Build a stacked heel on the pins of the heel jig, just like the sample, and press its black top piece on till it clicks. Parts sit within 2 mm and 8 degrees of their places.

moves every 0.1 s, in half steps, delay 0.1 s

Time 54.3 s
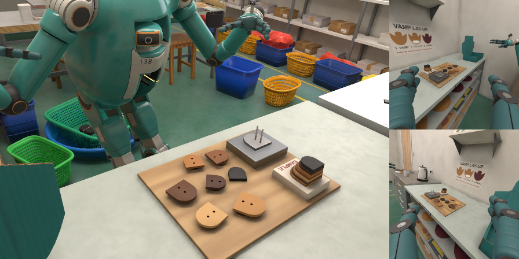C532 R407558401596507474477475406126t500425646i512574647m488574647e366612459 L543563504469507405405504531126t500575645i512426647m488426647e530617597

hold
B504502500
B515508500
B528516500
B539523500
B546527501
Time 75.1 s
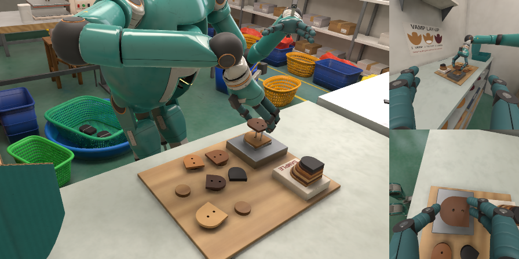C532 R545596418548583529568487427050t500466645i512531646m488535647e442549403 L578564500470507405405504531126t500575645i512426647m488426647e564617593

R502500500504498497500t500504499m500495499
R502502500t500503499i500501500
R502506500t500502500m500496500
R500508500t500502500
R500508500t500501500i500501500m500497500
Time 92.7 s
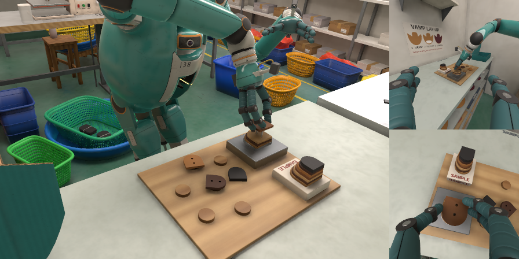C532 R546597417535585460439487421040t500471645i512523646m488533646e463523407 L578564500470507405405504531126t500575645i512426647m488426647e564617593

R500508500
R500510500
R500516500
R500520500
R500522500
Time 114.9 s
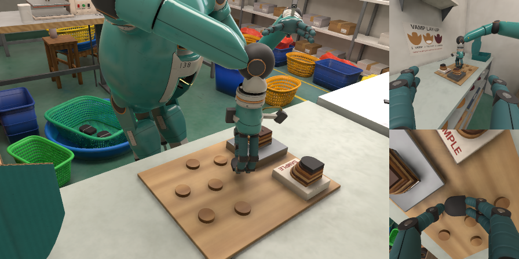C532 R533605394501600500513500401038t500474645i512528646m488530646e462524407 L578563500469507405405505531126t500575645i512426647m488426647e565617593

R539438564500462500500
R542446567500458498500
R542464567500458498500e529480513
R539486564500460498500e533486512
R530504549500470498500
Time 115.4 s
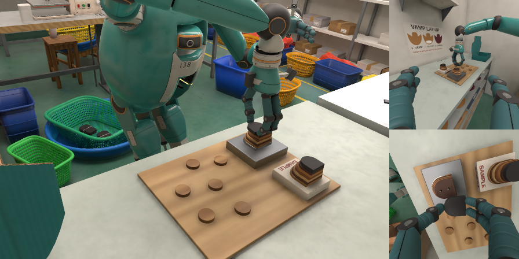C532 R542593410503600499546498411038t500474645i512528646m488530646e467519409 L578563500470507405405505531126t500575645i512426647m488426647e564617593

R521512533502480500500
R511506514502490500500
R503506504
hold
hold
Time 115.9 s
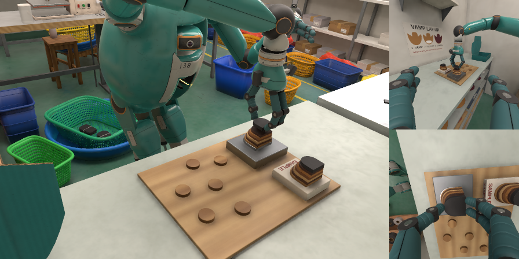C532 R546595416503600500557498418038t500474645i512528646m488530646e471519410 L578563500470507405405505531126t500575645i512426647m488426647e565617593

R500504500498498500500
R500508500498498502500
R500508500
R500508500
R500506500
R498506500
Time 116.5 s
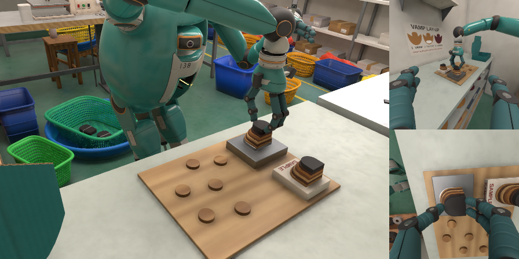C532 R546597416502600499558498419038t500474645i512528646m488530646e472520410 L578563500470507405405504531126t500575645i512426647m488426647e565617593

R500506500
R500506500
hold
hold
Rt500505499i500495500
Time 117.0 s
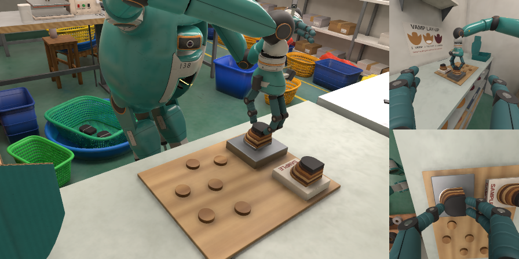C532 R546598416502600499558498419038t500474645i512528646m488530646e472520410 L578563500470507405405505531126t500575645i512426647m488426647e565617593

R500502500t500502500i500498500m500499500
Rt500499500i500501500m500501500
Rt500498500i500502500m500502500
Rt500497500i500503500m500503500
Rt500496500i500504500m500504500
Rt500494500i500503500m500503500
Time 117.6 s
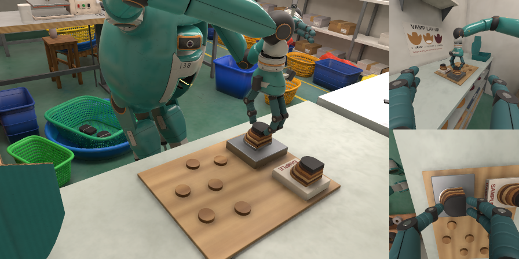C532 R546598416502600500558498419044t500471646i512531647m488532646e472520410 L578564500470507405405504531126t500575645i512426647m488426647e565617593

Rm500501500
hold
hold
R500498500
R500488500
R498480502
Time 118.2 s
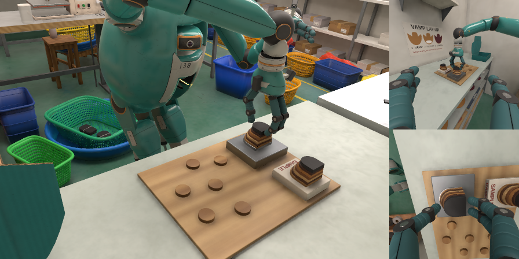C532 R546598416502600499558498419051t500466646i512533647m488534646e472520410 L578563500470507405405504531126t500575645i512426647m488426647e565617593

R491482514502502498500
R484490523503504495500
R483496526503504495500
R482500524504504497500
R487504517504504497500
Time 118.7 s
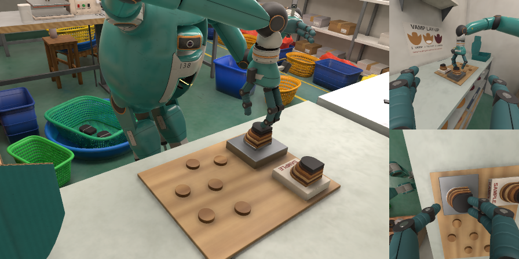C532 R543595421504600501556498417051t500466646i512533647m488534646e468518410 L578563500469507405405505531126t500575645i512426647m488426647e565617593

R494510509
R498514502
R500514500
R498518500m500500501
R498522500e506502501
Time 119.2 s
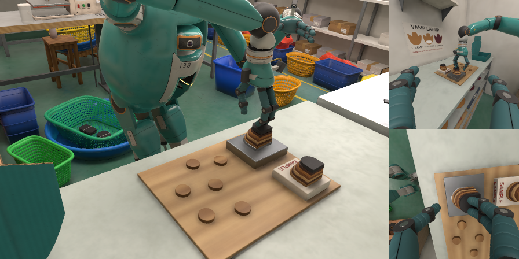C532 R541596423506600502555498416050t500466646i512533647m488533645e466519409 L578563500470507405405505531126t500575645i512426647m488426647e565617593

R498526500
R498528500m500501502
Ri500502501
Rm500502503
Ri500503501
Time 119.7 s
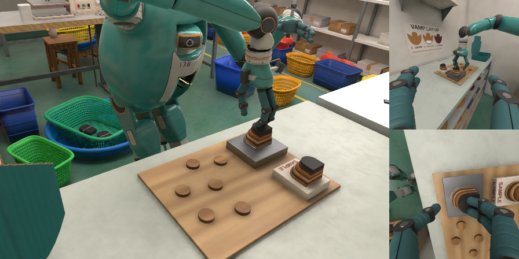C532 R542596423508600500554495416049t500466646i512532646m488532645e466518410 L578564500469507405405504531126t500575645i512426647m488426647e564617593

Rm500503504
Ri500504502
R498518502
R498508500
R501498496507498505500i500504501m500503504
R506490491i500502500
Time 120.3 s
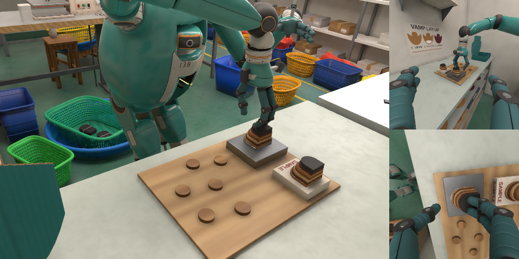C532 R541596423506600500555497416051t500466646i512535648m488533647e467518410 L578564500470507405405504531126t500575645i512426647m488426647e564617593

R514492479501496504500i500499499m500505502
R521498471497494505500i500498499m500501499
R520508476497496505500m500498497
R513516483499496504500
R506520491498498502500
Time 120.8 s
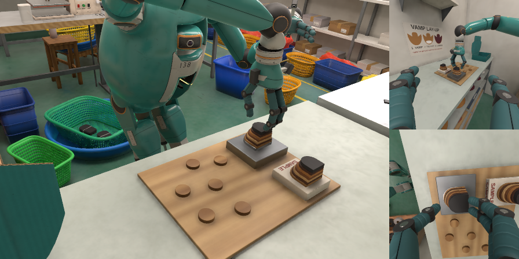C532 R546596417502600500558498418051t500466646i512534647m488534648e472520410 L578563500470507405405505531126t500575645i512426647m488426647e565617593

R501518496
R500510500
hold
hold
Rt500504500i500496500m500496500
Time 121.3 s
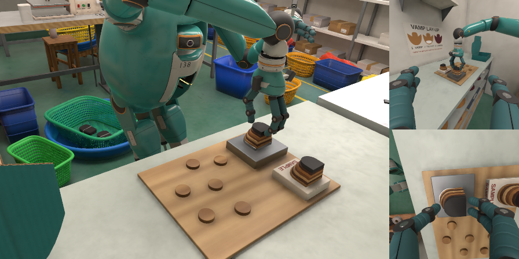C532 R546598416502600499558498419051t500466646i512534647m488534647e473521410 L578563500470507405405505531126t500575645i512426647m488426647e564617593

Rt500505500i500495500m500495500
Rt500505500i500495500m500495500
Rt500501500i500499500m500499500
Rt500503499i500498499m500497499
Rt500504499i500497499m500496499
Rt500506499i500495499m500495499
Rm500495499
Rm500494499
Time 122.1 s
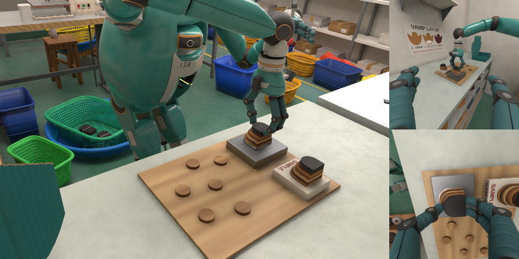C532 R546598416502600499558498419039t500473645i512529646m488529646e473521410 L578563500470507405405505531126t500575645i512426647m488426647e564617593

R500498500i500495499
R500494500
R500490500
R500488500
hold
R500498500t500504499i500497500m500496500
R500500500t500497501i500502501m500502501
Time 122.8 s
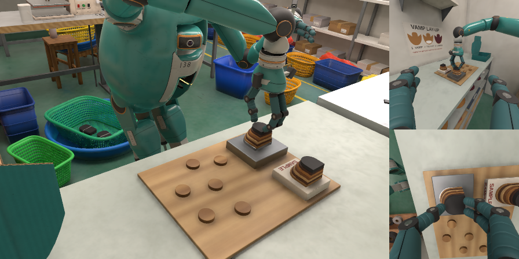C532 R546596416502600499558498419032t500476645i512525645m488525646e472520410 L578563500470507405405505531126t500575645i512426647m488426647e564617593

Rt500496501
R498496500t500493501i500505501m500506501
R495468505497500496500t500487500i500512500m500515500
R486440511494500491500t500480500i500519500m500520500e466464503
R462434526486500480500t500482500i500518500m500517500
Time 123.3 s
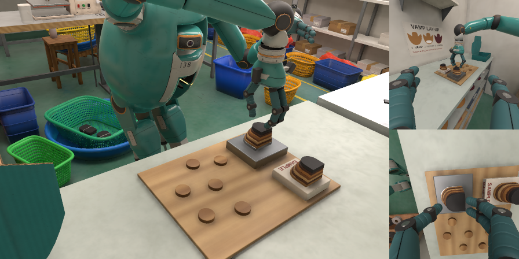C532 R545590417505600497558494419058t500462646i512536647m488538647e468516411 L578564500469507405405504531126t500575645i512426647m488426647e564617593

R439444542478500470500
R430454548475500464500
R434462548477500466500
R448472539482500473500
R463480530486500480500
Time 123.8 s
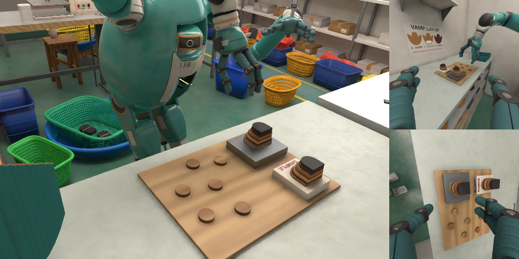C532 R530578427533592478552463423079t500451645i512547647m488547647e445511411 L578563500469507405405505531126t500575645i512426647m488426647e564617593

R479490516492500489500
R493496505
hold
hold
hold
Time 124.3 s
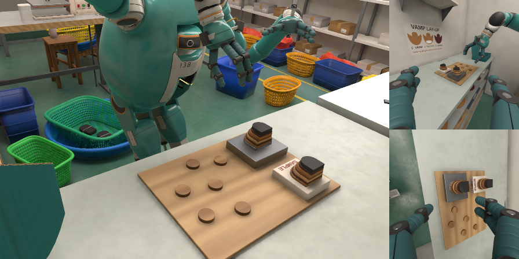C532 R526576430539588473549456425079t500451645i512547647m488547647e438512411 L578564500470507405405504531126t500575645i512426647m488426647e564617593

hold
hold
hold
hold
hold
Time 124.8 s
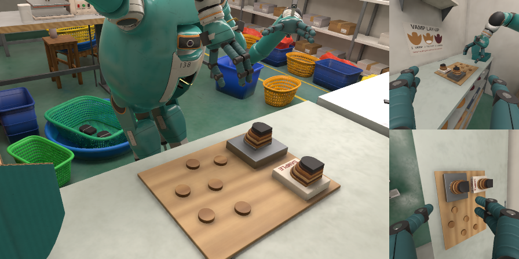C532 R526576430539588473549456425079t500451645i512547647m488547647e438512411 L578563500470507405405505531126t500575645i512426647m488426647e564617593

hold
hold
hold
hold
hold
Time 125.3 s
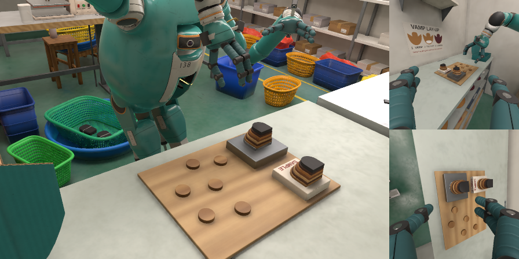C532 R526576430539588473549456425079t500451645i512547647m488547647e438512411 L578563500470507405405505531126t500575645i512426647m488426647e564617593

done
